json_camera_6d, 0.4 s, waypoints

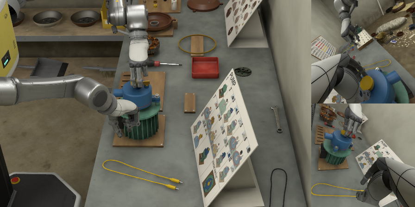R -98 86 1616, 4 80 59, 75 -42 51, 9, tips 16 32 134, 17 69 136, 7 47 81, -11 44 71. L -65 -82 1839, 8 82 57, -3 -57 82, 30, tips 15 -27 134, 26 -75 135, 6 -72 134, -12 -47 60. Base. Camera 1246, -4 -81 -59
{"right": {"position": [-0.098, 0.086, 1.616], "rotation": [-0.659, -0.424, 0.621, 0.751, -0.418, 0.511], "gripper": 0.009, "thumb": [0.016, 0.032, 0.134], "index": [0.017, 0.069, 0.136], "middle": [0.007, 0.047, 0.081], "ring": [-0.011, 0.044, 0.071]}, "left": {"position": [-0.065, -0.082, 1.839], "rotation": [-0.997, 0.077, 0.022, -0.026, -0.570, 0.821], "gripper": 0.030, "thumb": [0.015, -0.027, 0.134], "index": [0.026, -0.075, 0.135], "middle": [0.006, -0.072, 0.134], "ring": [-0.012, -0.047, 0.060]}, "base": [0.000, 0.000, 0.000]}

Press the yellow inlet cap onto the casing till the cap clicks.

{"right": {"position": [-0.097, 0.086, 1.616], "rotation": [-0.659, -0.424, 0.621, 0.751, -0.418, 0.512], "gripper": 0.009, "thumb": [0.015, 0.033, 0.134], "index": [0.016, 0.069, 0.136], "middle": [0.007, 0.047, 0.081], "ring": [-0.011, 0.044, 0.070]}, "left": {"position": [-0.064, -0.084, 1.838], "rotation": [-0.997, 0.073, 0.020, -0.025, -0.572, 0.820], "gripper": 0.017, "thumb": [0.012, -0.041, 0.131], "index": [0.024, -0.067, 0.133], "middle": [0.007, -0.068, 0.134], "ring": [-0.012, -0.047, 0.060]}, "base": [0.000, 0.000, 0.000]}
